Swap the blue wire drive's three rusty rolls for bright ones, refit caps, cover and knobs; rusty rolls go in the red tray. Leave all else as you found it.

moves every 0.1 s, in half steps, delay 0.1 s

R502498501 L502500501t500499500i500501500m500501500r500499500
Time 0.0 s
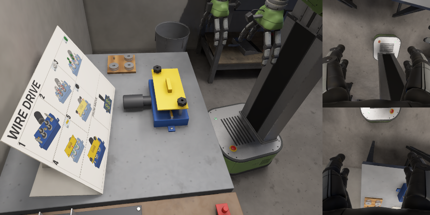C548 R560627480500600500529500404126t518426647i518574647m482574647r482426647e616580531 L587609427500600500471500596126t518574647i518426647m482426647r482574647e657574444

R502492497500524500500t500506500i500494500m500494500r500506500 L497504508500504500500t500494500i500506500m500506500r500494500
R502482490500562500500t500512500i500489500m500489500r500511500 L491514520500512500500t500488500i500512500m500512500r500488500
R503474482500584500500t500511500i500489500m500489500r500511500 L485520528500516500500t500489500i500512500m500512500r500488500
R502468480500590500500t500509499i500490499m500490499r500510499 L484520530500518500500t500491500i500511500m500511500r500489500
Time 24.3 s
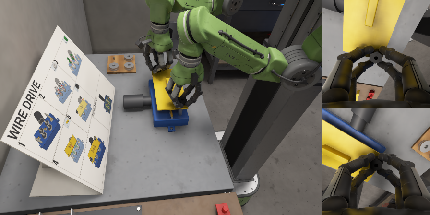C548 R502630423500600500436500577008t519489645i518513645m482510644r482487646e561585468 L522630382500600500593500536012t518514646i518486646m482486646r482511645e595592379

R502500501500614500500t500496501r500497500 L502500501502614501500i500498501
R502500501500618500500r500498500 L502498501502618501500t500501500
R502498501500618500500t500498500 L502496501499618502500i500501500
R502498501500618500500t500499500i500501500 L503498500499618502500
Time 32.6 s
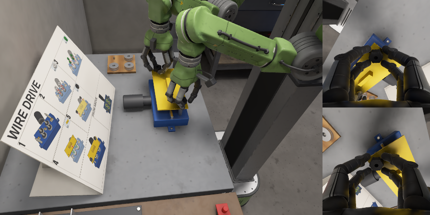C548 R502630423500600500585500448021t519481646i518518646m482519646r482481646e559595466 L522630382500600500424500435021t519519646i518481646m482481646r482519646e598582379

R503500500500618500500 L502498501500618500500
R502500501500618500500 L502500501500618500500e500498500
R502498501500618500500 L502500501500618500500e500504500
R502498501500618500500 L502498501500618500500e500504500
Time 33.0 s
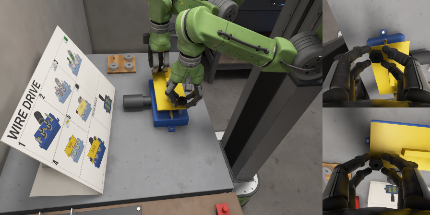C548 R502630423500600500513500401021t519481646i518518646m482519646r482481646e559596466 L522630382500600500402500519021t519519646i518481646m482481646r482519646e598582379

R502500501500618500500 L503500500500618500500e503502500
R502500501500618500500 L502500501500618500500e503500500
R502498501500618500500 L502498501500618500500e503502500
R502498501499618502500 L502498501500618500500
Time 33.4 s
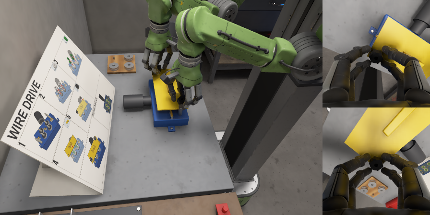C548 R502630423500600500431500428021t519481646i518518646m482519646r482481646e559595466 L522630382500600500453500588021t519519646i518481646m482481646r482519646e598582379

R502500501499618502500 L502500501500618500500e503496500
R503500500500592500500 L504500501500592500500
R503498500500544500500 L502498501502544501500
L502498501
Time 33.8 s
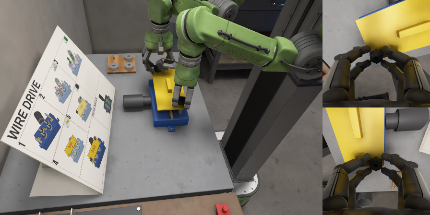C548 R502630422500600500400500493021t519481646i518518646m482519646r482481646e559596466 L522630382500600500525500597021t519519646i518481646m482481646r482519646e598581379

hold
hold
Rt500504500i500496500m500497500r500504500 Lt500496500i500504500m500505500r500496500
R502500504
Rt500504500r500504500 Lt500496500i500504500
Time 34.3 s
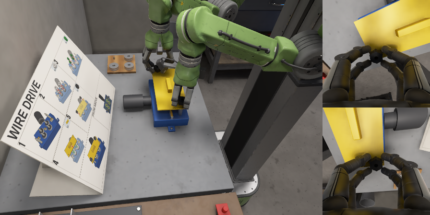C548 R502630422500600500400500494017t519483646i518517646m482518646r482483646e559596466 L522630382500600500526500597018t519517646i518483646m482483646r482517646e598581379

Rt500504500i500496500m500497500r500505500 Lt500496500i500504500m500505500r500496500
Rt500504500i500496500m500497500 Lt500496500i500504500m500505500r500496500
R502500501500490500500t500504500m500497500r500505500e503490502 L502500501500492500500t500496500i500504500m500505500e500502500
R502500501500450500500t500504500i500496500m500497500r500505500 L502500501500450500500t500496500i500504500m500505500r500496500
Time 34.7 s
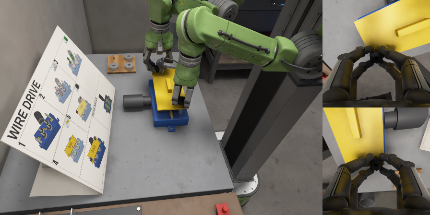C548 R502630423500600500400500493008t519488646i518512646m482514646r482488646e559596466 L522630382500600500525500597008t519512646i518488646m482488647r482513646e598581379

R502498501500406500500t500499500i500496500m500497500r500505500 L502498501500406500500t500496500i500504500m500505500r500496500
R502498501500386500500t500498500i500496500m500497501r500502500 L502498501500386500500t500496500i500504500m500500499r500496500
R502498501500382500500t500498500i500501500m500497501r500500499 L502498501498382499500t500501500i500505500m500500499r500496500
R502498501500382500500m500496500 L502498501498380499500i500505500r500495500
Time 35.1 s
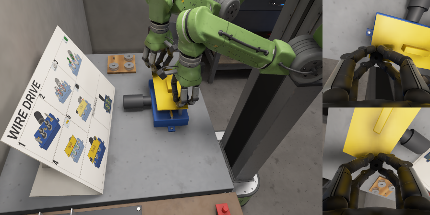C548 R502630423500600500428500431006t519489646i518510647m482511647r482491647e560592467 L522630382500600500458500591001t519509647i518492647m482490647r482509646e597584379

R502500501500382500500m500495500 L502500501500382500500t500497499i500501499m500502499r500499499
R502500501500382500500m500494500 L502500501500382500500t500491497i500506497m500510496r500494497
R502498501500382500500t500504498i500492497m500493497r500507497 L502498501500382500500t500486494i500514492m500518492r500486492
R502498501500382500500t500509497i500484494m500487493r500515494e502492501 L502498501500382500500t500485493i500519490m500520490r500481490e497508500
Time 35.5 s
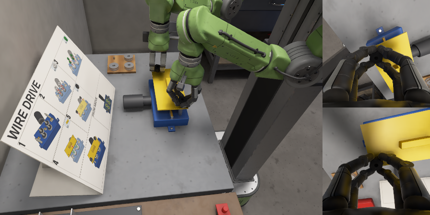C548 R502630423500600500508500400007t519489646i518512647m482507647r482489647e561588467 L522630382500600500403500523000t519508647i518494646m482491646r482507646e596589379

R503500502500382500500t499513494i500479490m500482489r500521490e500502500 L502498501500382500500t499487494e500498500
R503498502500382500500 L502498501498382499500r500484492
R503498502500382500500t499508496 L502496501500382500500i500516491
R500496503500382500500 L502496501500382500500
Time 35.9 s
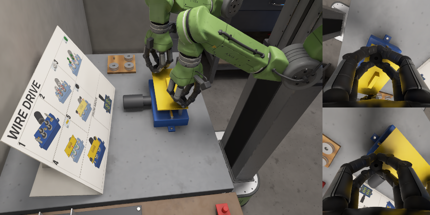C548 R502630422501600500583500444000t519494644i518508645m482504645r482493645e561587468 L522630382500600500421500439000t519507646i518496645m482492646r482504645e595591379

R500496503500382500500m500486492 L502498501500382500500
R500496503499382502500 L502498501500382500500
R500496503499382502500 L502496501500382500500
R500496503499382502500 L502498501500382500500
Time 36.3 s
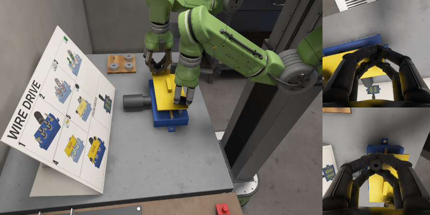C548 R502630422501600500596499530000t519494644i518508645m482504645r482493645e562583468 L522630382500600500498500400000t519507646i518496645m482492646r482504645e594595379

R500496503500382500500 L502498501500382500500
R500496503500382500500e502488501 L502496501500382500500
R502496501499380502500 L502498501500382500500i500515492r500485492
R502496501499382502500e502498501 L502498501500382500500
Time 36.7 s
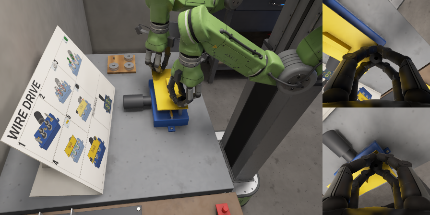C548 R502630423501600500537499593000t519494644i518508645m482504645r482493645e562579469 L522630382500600500577500436000t519507646i518496645m482492646r482505645e594596379

R502496501500382500500e498506499 L503498500500382500500
R502500501500382500500 L503498500500380500500
R500498500500390500500e500500500 L502498501500390500500
R502494501500430500500 L502494501502432501500
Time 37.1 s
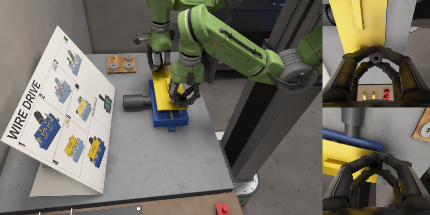C548 R502630423500600500451500587000t519494644i518507645m482504645r482493645e562579469 L522630382500600500598500520000t519507646i518496645m482492646r482505645e594595379

R502490501 L502490501502476501500
hold
R503496500500500500500t499504498i500490495m500491496r500511495
hold
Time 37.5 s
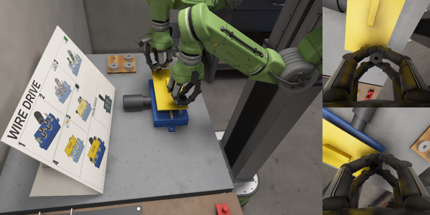C548 R502629423500600501434500575000t519494644i518507645m482504645r482493645e562578469 L522629382500600501592500539000t519507646i518496645m482492646r482505645e594594379

R502498501
R500498503500504500500i500490496 L500496500
R500486510500526500500 L491484499500504500500
R498474520499554502500 L476474496500508500500
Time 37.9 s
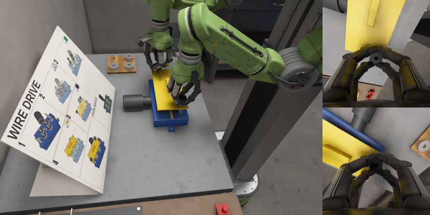C548 R502628423500600501437500578000t519493645i518507645m482505645r482493645e562578469 L522628382500600501592500538000t519507646i518496645m482492646r482505645e594594379

R493478541499578502500t499505498i500489495m500490495r500512495 L443478491499512502500
R489490561500596500500t499507497i500487494m500488494r500514493 L409488487499516502500t499487493i501514493m501519490r501486493
R484500575501604498500t499508496i500485493m500486493r500516492 L389496483500516500500
R482508578501604498500t499509496i500485492m500485492r500517491 L383500482499516502500t499488494i500516492m500518491r500485492
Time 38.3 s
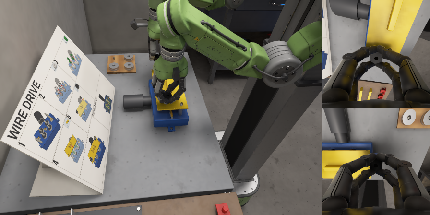C548 R500624433499600500495500600000t519493645i518507645m482504645r482493645e564579471 L507625380500600501596500529000t519507646i518496645m482492646r482505645e581590380

R486530566500604500500 L388514482499518502500
R491554547502602501500 L401534484499518502500
R497574525503594500500 L438570491499516504500
R503584507501578498500 L478598497499512504500
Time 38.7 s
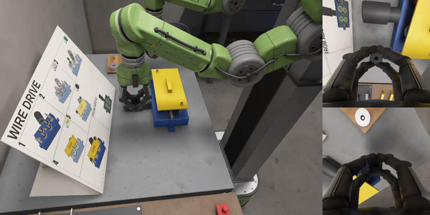C548 R496633446500600500566500575000t519493645i518507645m482504645r482493645e566586474 L484631376502600500599498516000t519506646i518496645m482492646r482505645e558590379

R504582501502546501500 L500598500
R504572501500516503500 L504580501
R503554500 L504558501
R500536500 L502538501
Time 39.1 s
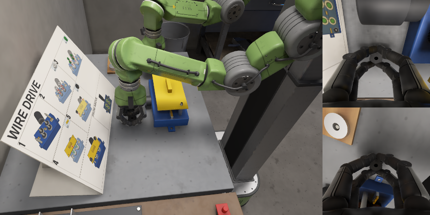C548 R497651446501600501585499553000t519493645i518507645m482504645r482493645e567595475 L483650376501600500599499513000t519506646i518496645m482492646r482505645e558598379

R502518501 L502520501500500503500
Rt499505498i500491496m500491496r500511496
R503500500
Rr500511495
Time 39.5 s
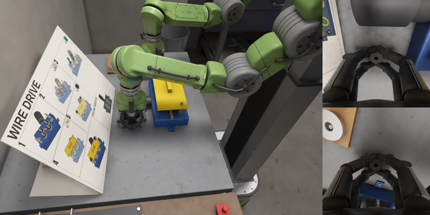C548 R497654446500600500585500553000t519493645i518507645m482504645r482493646e568597475 L482654376500600500599500513000t519506646i518496645m482492646r482505645e559600379

Rt500504498i500493497m500493497r500509496 Li500515492
Rt500501499i500498499m500497499r500503499 Lt499495496i500508495m500511494r500493495
R502500501500498500500t500499500i500501500m500501500r500499500 Lt499507500i500493500m500496499r500507500
Ri500501500m500501500r500499500 Lt499515501i500483502m500486501r500517502
Rt500498501i500502500m500502500r500498500 Lt499515501i500481502m500484502r500518502
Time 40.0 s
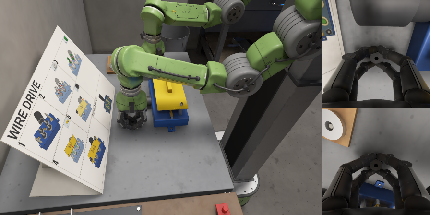C548 R497654446500600500584500554000t519493645i518508646m482505646r482492646e568597475 L483654376500600500599500513000t519509645i518495645m482492645r482507645e559600379

Rt500497500i500502500m500502500r500498500 Li500484502r500515502
R503498500t499493500i500506500m500508500r500493500 L502496501t500504500i500493500m500495500r500506500
R503486500t499484501i500512500m500517500r500487500 L502486501i500499500m500499500r500501500
R500472500t499484501m500519500 L503472500
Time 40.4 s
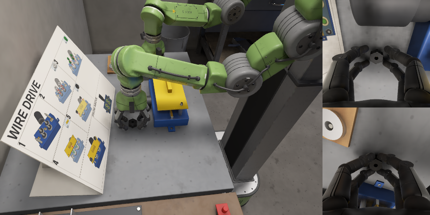C548 R497654446500600500584500554006t519489645i518511646m482508645r482489646e568597475 L482654376500600500599500513031t518523646i518476647m482477647r482524647e559600379

R500462500t500492501i500508501m500511501 L503460500t500499500
R502452501t500499501m500503501 L503450500
R502430501 L502428501
R495410504i500501500 L505406503
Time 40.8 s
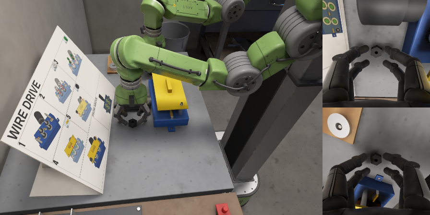C548 R497646446500600500584500554030t519476646i518522646m482524646r482478646e568595475 L483646376499600500599501513030t518523647i518477647m482477647r482523647e559598379

R471408514 L521404519
R449418523 L544418538
R443442526 L566452559
R449468523 L582482575
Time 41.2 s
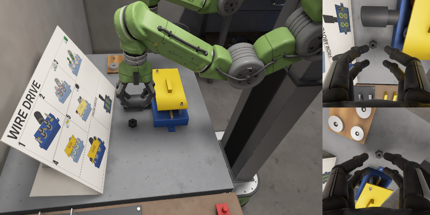C548 R490627449500600500584500554030t519477647i518523646m482523646r482477646e561586473 L487627380499600500599501513029t518523646i518477647m482477647r482523647e560592380

R471486514500502500500 L590498580
L588504579
L573516563
R503498500 L552530544
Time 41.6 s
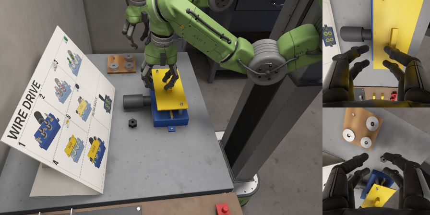C548 R483623452500600500585500553030t519477647i518523646m482523646r482477646e554583472 L505624397499600499599501513029t518523646i518477647m482477647r482523647e576591382

L528536522
L510532507
L502518501
L502506501
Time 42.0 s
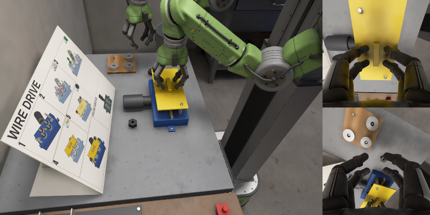C548 R483623452500600500585500553030t519477647i518523646m482523646r482477646e554583472 L512631402499600500599501513029t518523646i518477647m482477647r482523647e581596382

hold
hold
hold
hold
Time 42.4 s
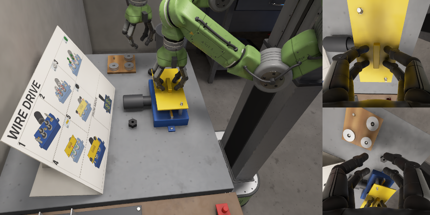C548 R483623452500600500585500553030t519477647i518523646m482523646r482477646e554583472 L512632403500600500599500513029t518523646i518477647m482477647r482523647e581596382

hold
R500500500
hold
hold
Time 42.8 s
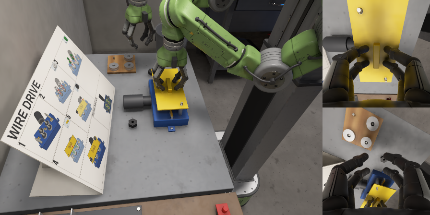C548 R483623452500600500585500553030t519477647i518523646m482523646r482477646e554583472 L512632403500600500599500513029t518523646i518477647m482477647r482523647e581596382

R503498500
hold
Lt500495500i500505500m500505500r500495500
hold
Lt500495500i500505500m500505500r500495500
Lt500495500i500506500m500505500r500495500
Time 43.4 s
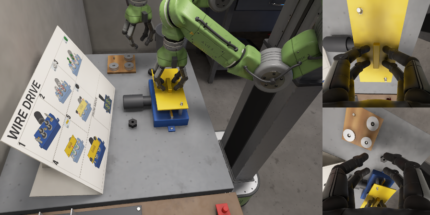C548 R483623452500600500585500553030t519477647i518523646m482523646r482477646e554583472 L512632403500600500599500513022t518519646i518480647m482480647r482520647e581596382

Lt500495500i500505500m500505500r500495500
Lt500495500i500506500m500505500r500495500
Lt500495500i500506500m500505500r500495500
Lt500501500i500501500m500505500r500495500
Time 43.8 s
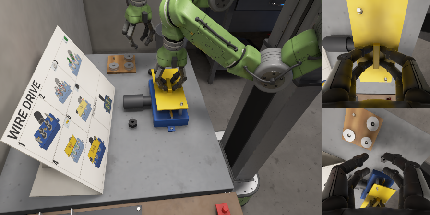C548 R483623452500600500585500553030t519477647i518523646m482523646r482477646e554583472 L512632403500600500599500513012t518514647i518486647m482486647r482515647e581596382

Lt500494497i500510495m500509496r500491496
Lt500481490i500527485m500526486r500474486
Lt500470483i500541473m500539473r500460473
Lt500468480i500543469m500542469r500457469
Lm500541470r500458470
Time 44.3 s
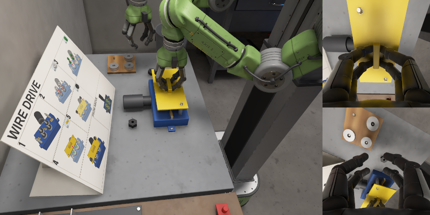C548 R483623452500600500585500553030t519477647i518523646m482523646r482477646e554583472 L512632403500600500599500513007t518512646i518488646m482488646r482512646e581596382

hold
L503492500t500470481
L503478500
L499468494
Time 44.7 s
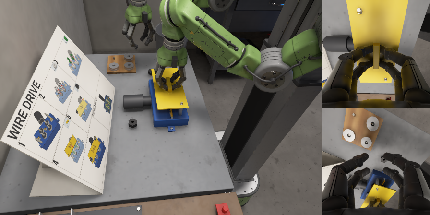C548 R483623452500600500585500553030t519477647i518523646m482523646r482477646e554583472 L512631402500600500599500513007t518511646i518488646m482488646r482512646e581596382

L498466486
L490472461
L481482430
L473490406
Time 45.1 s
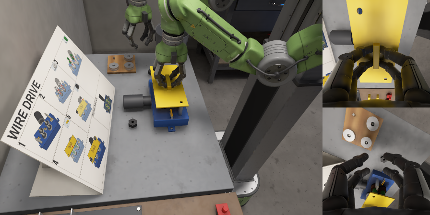C548 R483623452500600500585500553030t519477647i518523646m482523646r482477646e554583472 L510625396500600500599500513007t518511646i518488646m482488646r482512646e581591381

L470496393
L469498388
L469498388
L469498388
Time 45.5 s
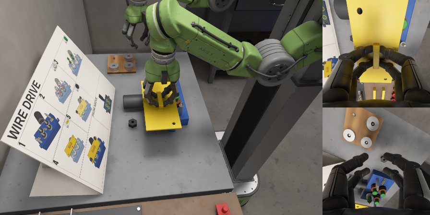C548 R483623452500600500585500553030t519477647i518523646m482523646r482477646e554583472 L503624373500600501599500513007t518511646i518488646m482488646r482512646e576589379

L469498388
L471510392
L473532403
L481562430
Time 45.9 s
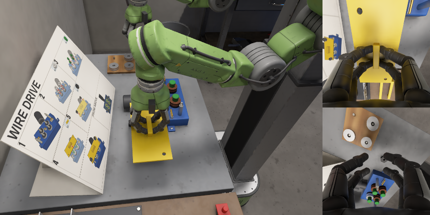C548 R483623452500600500585500553030t519477647i518523646m482523646r482477646e554583472 L496626349500600501599500513007t518511646i518488646m482488646r482512646e567588373

L493590465
L499598492
L502584501
L502562504
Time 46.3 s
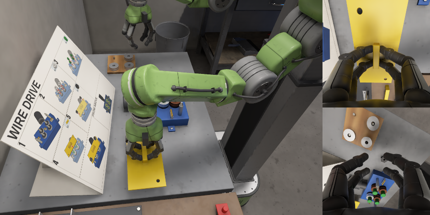C548 R483623452500600500585500553030t519477647i518523646m482523646r482477646e554583472 L494645342501600501599499513007t518511646i518488646m482488646r482512646e564596370

L502544504
L500526503
L500510503
hold
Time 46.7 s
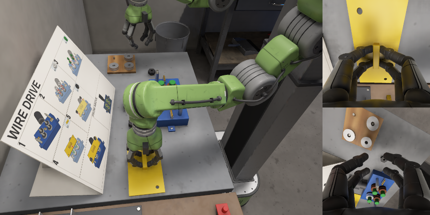C548 R483623452500600500585500553030t519477647i518523646m482523646r482477646e554583472 L494654342500600500599500513007t518511645i518488646m482489646r482512646e565599371

hold
L503500502t500477488i500534480m500533480r500467480
Lt500492497i500513495m500513495r500487495
Lt500501500i500500501m500500501r500500501
Lt500501500i500499500m500499500r500501500
Lt500501499i500499499m500499499r500501499
